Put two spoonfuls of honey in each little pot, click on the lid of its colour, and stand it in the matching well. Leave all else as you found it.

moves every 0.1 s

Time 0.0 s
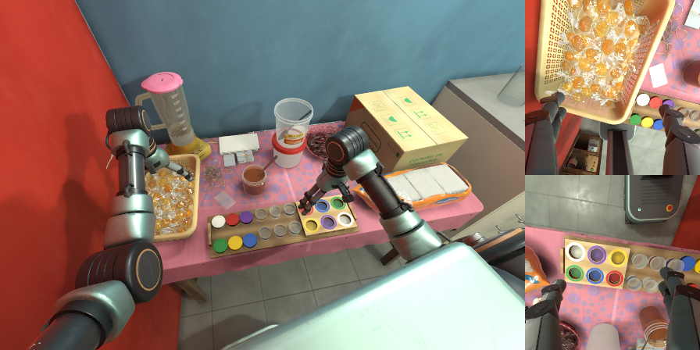C552 R544653344500600500407500463126t500425646i512574647m488574647e584621280 L424644352500600500593500537126t500575645i512426647m488426647e440601275

R500499499 L499499498
R500496499 L499496498
R499489499e498492501 L500490499e499490501
R499481498e498483500 L500481499e499481501
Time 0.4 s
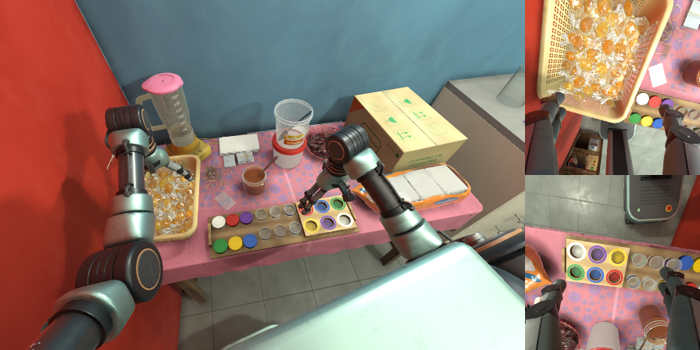C552 R544652344500600500407500463126t500425646i512574647m488574647e584621280 L424643352500600500593500537126t500575645i512426647m488426647e440602275

R500475498e499478501 L500474499e499476501
R500474498e499478502 L499473498e499476501
R500474499e498478502 L499475498e499477501
R499477499e498479501 L499478498e499477501
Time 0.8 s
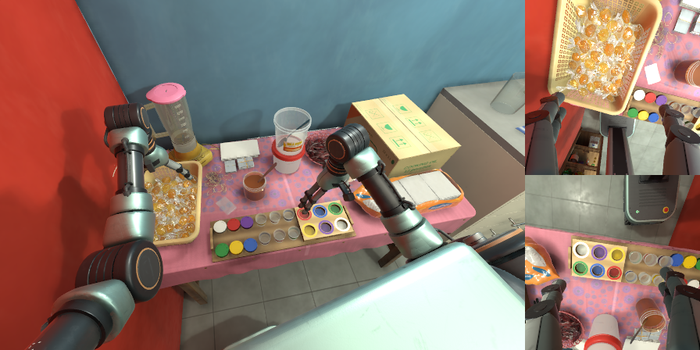C552 R544651344500600500407500463126t500425646i512574647m488574647e584621281 L424642352500600500593500537126t500575645i512426647m488426647e440602276

R499478499e498479500 L499479499e499477501
R500483499e497481498 L500483499e499478500
R500491498e497488498 Le499486500
hold
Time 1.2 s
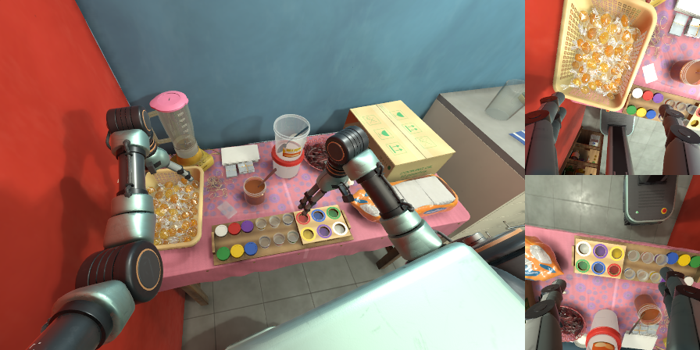C552 R544653344500600500407500463126t500425646i512574647m488574647e584621280 L424644352500600500593500537126t500575645i512426647m488426647e440601275

hold
L499498499
hold
L499498498
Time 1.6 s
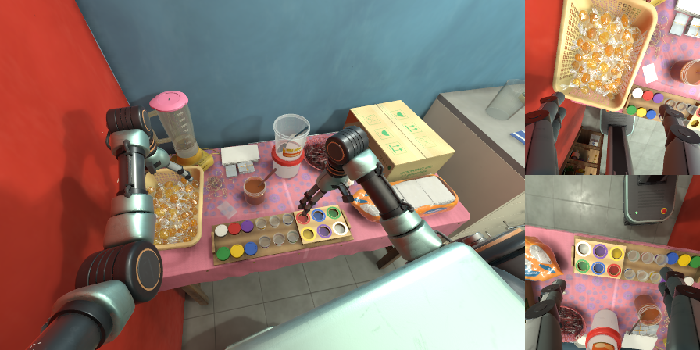C552 R544653343500600500407500463126t500425646i512574647m488574647e584621280 L424644352500600500593500537126t500575645i512426647m488426647e440601275

R500499499501503500500 L495499496502499500500
R499501499501506500500 L490499494504499500500
R499503499502513500500 L481499490507498500500
R498505499503519500500 L474499485509496499500
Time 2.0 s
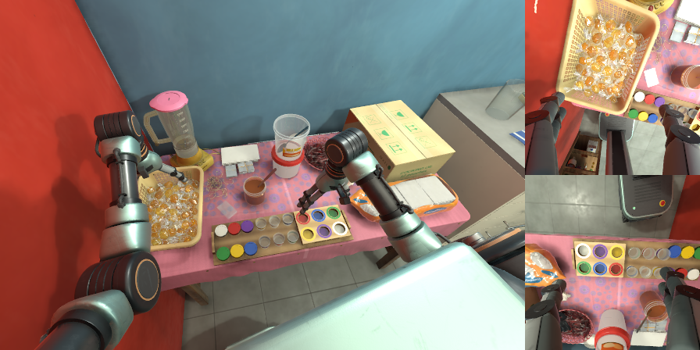C552 R544654344500600502403500476126t500425646i512574647m488574647e584621279 L418644349500600507592497539126t500575645i512426647m488426647e439605272

R498507499504526500500 L468500476512496500500
R498509500504531501500 L466500467514497502500
R499510500505534502500 L472503459513498503500
R500510500505534502500 L481506455511499503500
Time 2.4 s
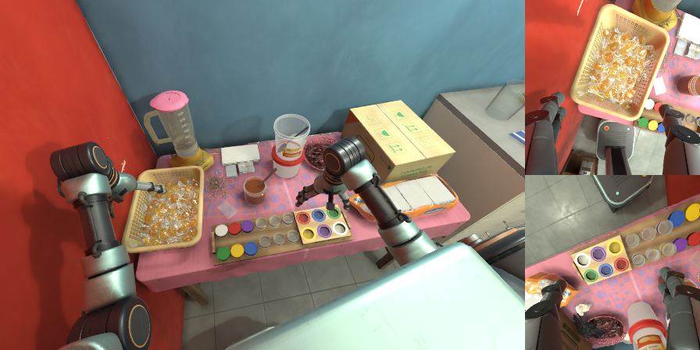C552 R544659345500600508402499520126t500425646i512574647m488574647e584623276 L406645336497597525590492542126t500575645i512426647m488426647e435619256

R500510500505535502500 L492512453508499502500
R500510500505535503500 L501516454505500501500
R500510500506535503500 L507521457503501499500
R500509500506535504500 L511523459501501498500
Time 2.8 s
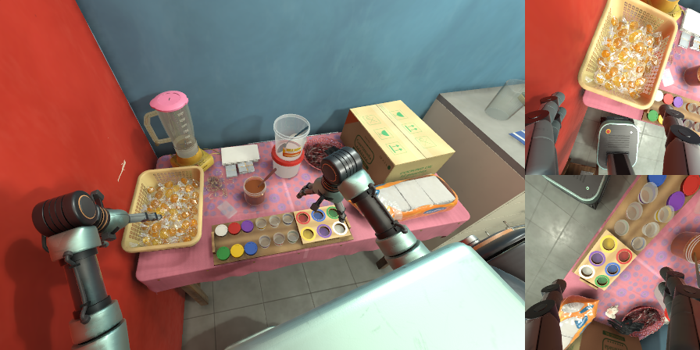C552 R543663345502599514420493560126t500425646i512574647m488574647e582624271 L406651320496595532591490541126t500575645i512426647m488426647e436629235

R500509499506535505500 L515525460498500497500
R501508499506534505500 L517524462497499497500
R502508499506535505500 L518525462497499496500
R502507499506535506500 L519526462496499496500
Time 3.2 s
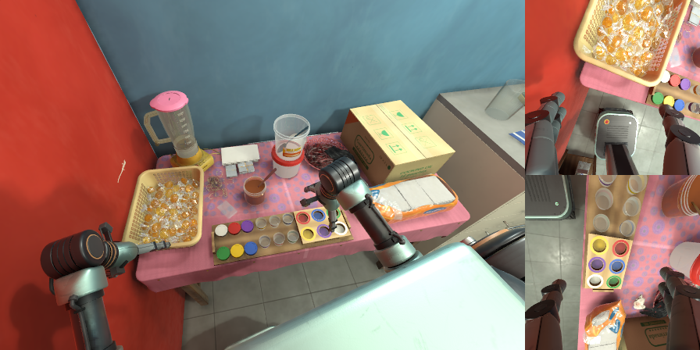C552 R544667346504598521467481592126t500425646i512574647m488574647e581626266 L414663302501596529590486542126t500575645i512426647m488426647e442632217

R501507498506534507500 L519525463496499496500
R501507498507534507500 L521525463495499495500
R502507498507534508500 L521523463495498495500
R502507498507534508500 L521522462495498495500
